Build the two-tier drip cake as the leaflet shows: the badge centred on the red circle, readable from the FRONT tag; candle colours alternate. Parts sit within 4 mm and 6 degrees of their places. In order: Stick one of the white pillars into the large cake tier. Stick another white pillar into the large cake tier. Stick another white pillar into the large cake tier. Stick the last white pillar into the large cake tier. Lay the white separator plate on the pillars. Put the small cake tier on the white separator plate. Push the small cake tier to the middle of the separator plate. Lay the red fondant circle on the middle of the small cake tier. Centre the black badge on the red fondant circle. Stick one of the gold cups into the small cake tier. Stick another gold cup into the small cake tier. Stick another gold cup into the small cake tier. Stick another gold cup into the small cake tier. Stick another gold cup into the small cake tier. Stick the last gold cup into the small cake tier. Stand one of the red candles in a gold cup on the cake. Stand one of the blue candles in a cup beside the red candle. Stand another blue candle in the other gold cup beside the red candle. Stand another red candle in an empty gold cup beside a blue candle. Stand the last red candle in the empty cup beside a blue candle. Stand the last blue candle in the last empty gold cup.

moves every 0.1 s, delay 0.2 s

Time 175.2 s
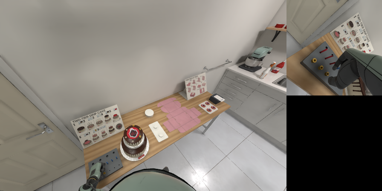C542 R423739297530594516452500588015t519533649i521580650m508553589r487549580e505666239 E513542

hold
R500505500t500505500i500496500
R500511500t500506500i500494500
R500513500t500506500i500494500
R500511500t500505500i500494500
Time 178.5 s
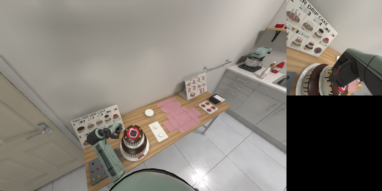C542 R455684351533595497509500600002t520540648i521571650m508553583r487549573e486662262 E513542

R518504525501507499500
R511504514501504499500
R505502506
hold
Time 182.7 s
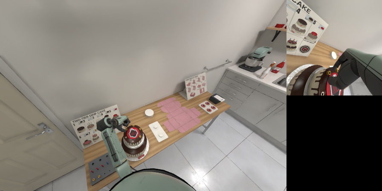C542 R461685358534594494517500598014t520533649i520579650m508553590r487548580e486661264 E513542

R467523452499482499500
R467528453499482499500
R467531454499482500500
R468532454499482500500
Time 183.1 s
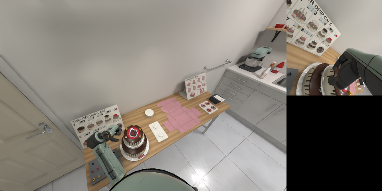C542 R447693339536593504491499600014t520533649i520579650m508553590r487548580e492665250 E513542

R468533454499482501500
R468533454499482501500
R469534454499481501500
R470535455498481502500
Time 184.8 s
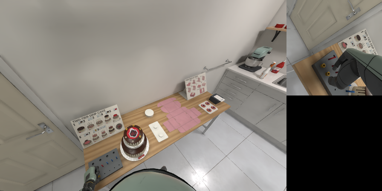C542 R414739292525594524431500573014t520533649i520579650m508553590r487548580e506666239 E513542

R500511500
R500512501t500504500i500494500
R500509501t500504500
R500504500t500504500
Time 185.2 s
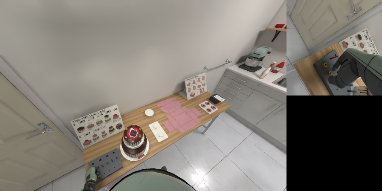C542 R414743291525594524431500573007t520537649i521574650m508553590r487548580e505666239 E513542

Rt499500500i500498500
Rt500502499i501495498m500500498r500500498
Rm500499496r500500497
Rt501504499i501495499r500500496
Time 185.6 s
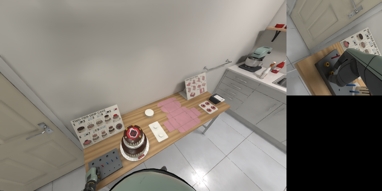C542 R414744292525594524431500573003t519539649i521571651m508553590r487548580e504666239 E513542

Rt501505499m500500496r500500497
Rm500500497r500501497
R500499500m500500497
R500496500m500500498r500501498
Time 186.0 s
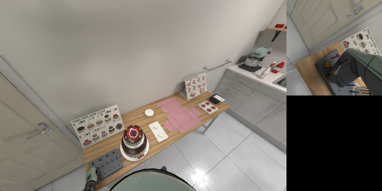C542 R414744292525594524431500573002t520540648i522570650m508552585r487548575e504666239 E513542

R500489500
R500482500
R503471503499499500500
R509457507496497498500
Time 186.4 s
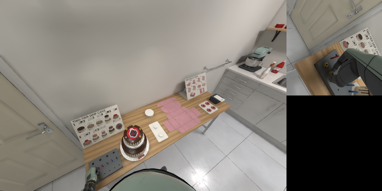C542 R414741292525594524431500573002t520540648i522570651m508553583r487550573e506666239 E513542

R516452513494495497500
R523455519492492496500
R528461522490489496500
R529467523491489497500
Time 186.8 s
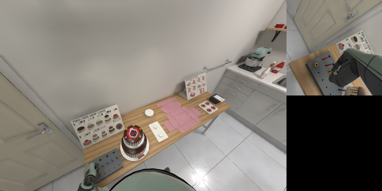C542 R419723296526595519427507568002t520540648i522570651m508553583r487550573e510666237 E513542

R530473522493489498500
R530476521494488498500
R530478521496488499500
R531480521497489501500
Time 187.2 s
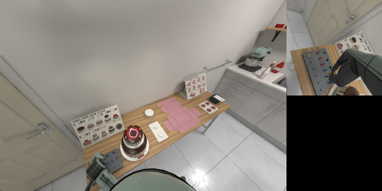C542 R433709305526596511417517553002t520540648i522570651m508553583r487550573e510665233 E513542

R532481520498489502500
R532482519500488503500
R532483519502488503500
R533483520503489503500
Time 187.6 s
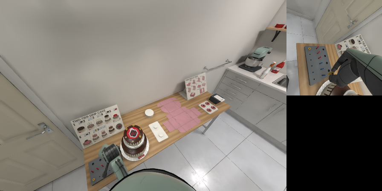C542 R446700314521597512408516536002t520540648i522570651m508553583r487550573e507666232 E513542

R533483521504489504500
R534484523505489504500
R535485524506490503500
R535487526508490503500
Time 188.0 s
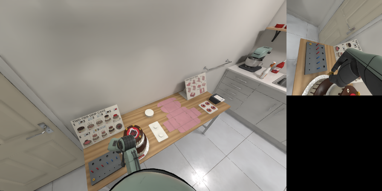C542 R460692323511597520402507519002t520540648i522570651m508553583r487550573e504666235 E513542

R532489526508491503500
R524492519506493502500
R514495512504496500500
R505498506
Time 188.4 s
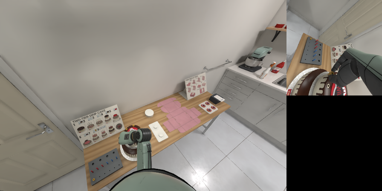C542 R475686334501595532400500505002t520540648i522570651m508553583r487550573e503666242 E513542

R501500501
hold
hold
R502502501
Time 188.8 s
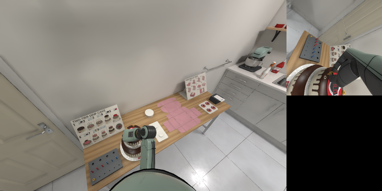C542 R477685337501594534400500503002t520540648i522570651m508553583r487550573e503666243 E513542

R505503502
R506503502
R506503502
R503505501
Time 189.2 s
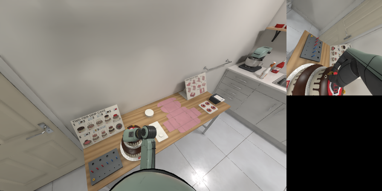C542 R478686337501594534400500503002t520540648i522570651m508553583r487550573e503666243 E513542

R501507500
R500507500
R500506500
R500506500
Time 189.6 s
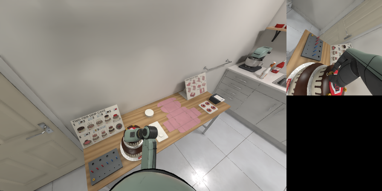C542 R480689337501594534400500503002t520540648i522570651m508553583r487550573e503666243 E513542

R500507500
hold
R500501500
hold
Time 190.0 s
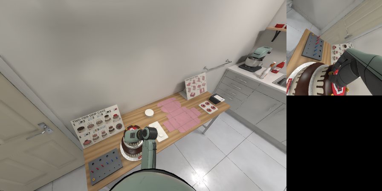C542 R480692337501594534400500503002t520540648i522570651m508553583r487550573e503666242 E513542

hold
Rt500502500i500498500
Rt499500500i500499500
Rt500499500i500501500
hold
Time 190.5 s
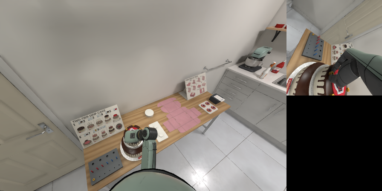C542 R480691337501594534400500503002t520540649i522570651m508553583r487550573e503666242 E513542

Rt500499500i500501500
Rt500499500i500502500
Rt500495500i499505500
Rt500493500i499509499m500500503r500499503
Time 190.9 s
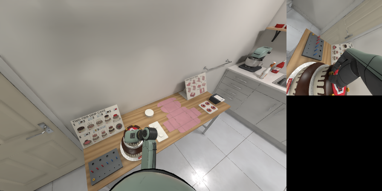C542 R480691337501594534400500503004t520538649i522571651m508553583r487550573e503666242 E513542

Rr500499505
Rt500498500r500499505
Ri499501500m500500503r500500504
hold
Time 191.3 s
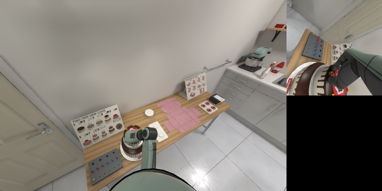C542 R480691337501594534400500503015t519532649i521579650m508553585r487548577e503666242 E513542

R500499500m500500503
R500497500m499500502
R500493500
R500488500m500500501
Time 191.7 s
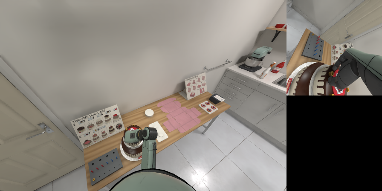C542 R480691337501594534400500503014t520532649i520580650m508552588r487549580e503666242 E513542

R493485496499502499500m500500501
R479484488497506497500
R469491482496509496500
R466503480496511495500
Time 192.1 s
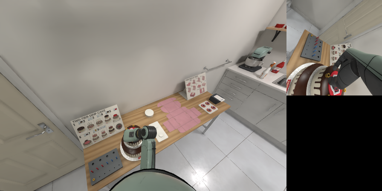C542 R475685335505595532400503507014t520532649i520580650m508552589r487549580e503666242 E513542

R465511480496511495500
R465515480496510496500
R466517480497510497500
R467519480498510498500
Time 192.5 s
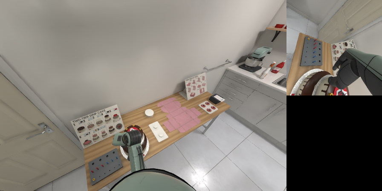C542 R461688326517595524403512523014t520533649i520580650m508552589r487549580e504666236 E513542

R466520479498510498500
R466521478499510498500
R466521478500510499500
R466522478501510500500
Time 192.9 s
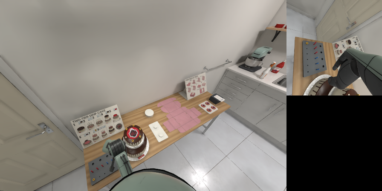C542 R446697317526595518409517538014t520533649i520580650m508552589r487549580e507666233 E513542

R467523477501510500500
R466525476502510501500
R465526475504510502500
R465528473505510503500
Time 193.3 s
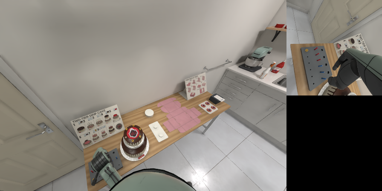C542 R431707306529594516417517553014t520533649i520580650m508552589r487549580e509666235 E513542

R464530472505510504500
R465533472506510505500
R466536473506509505500
R471537477505507505500
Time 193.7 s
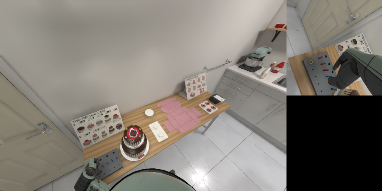C542 R415721294528594520426508566014t520533649i520580650m508552589r487549580e506666239 E513542

R480535484504505504500
R489530491502503503500
R496520497
R501511499
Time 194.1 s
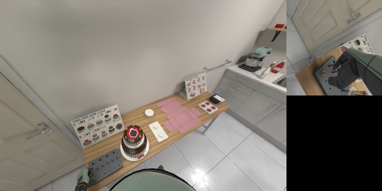C542 R406736287525594524431500572014t520533649i520580650m508552589r487549580e499666240 E513542

R501504500
hold
hold
R500505500t500502500i500498500
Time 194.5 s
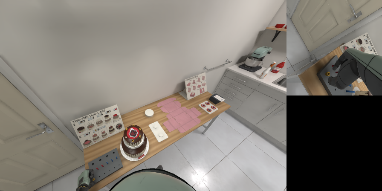C542 R405739287525594524431500572014t520533649i520580650m508552589r487549580e498666240 E513542

R500510500t500505500i501495500
R500512500
R500511500t500505500i501495500
R500507500t500504500i500495500
